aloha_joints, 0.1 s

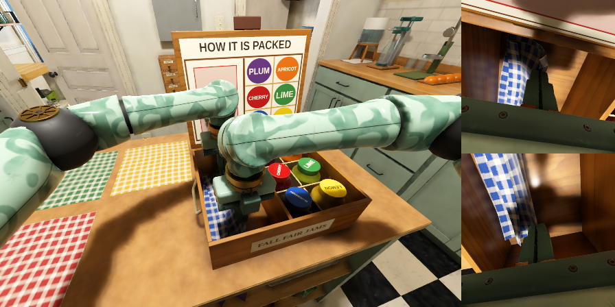R joints 114 18 -98 111 128 -98 105, 426 -25 77, 1 0 -100, 27 -96 0, 2. L joints 109 7 -96 65 131 -106 108, 590 24 76, 0 1 -100, 27 -96 -1, 2. Torso joints 229. Base. Head 0 38. Camera 201 0 435, 79 0 -62, 0 -100 0
[1.897, 0.120, -1.682, 1.141, 2.283, -1.855, 1.879, 0.02, 1.994, 0.317, -1.714, 1.932, 2.236, -1.715, 1.840, 0.02, 0.229, 0.000, 0.000, 0.000, 0.001, 0.665]

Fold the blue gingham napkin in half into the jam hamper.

[1.863, 0.069, -1.683, 1.082, 2.240, -1.825, 1.859, 0.00, 1.958, 0.358, -1.731, 1.950, 2.186, -1.704, 1.816, 0.00, 0.229, 0.000, 0.000, 0.000, 0.004, 0.664]
